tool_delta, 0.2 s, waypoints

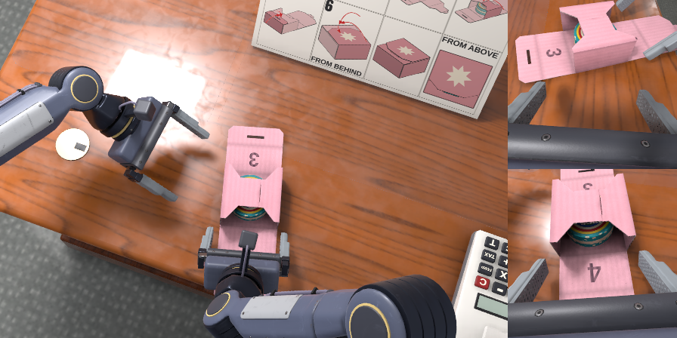R -12 1261 303, 6 71 70, 100 0 -8, 110. L -114 1247 427, 70 64 -32, -42 0 -91, 110. Base. Camera 1294, 0 95 32, 100 0 0

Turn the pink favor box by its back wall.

R490499515500500500500 L500500500 B500500500
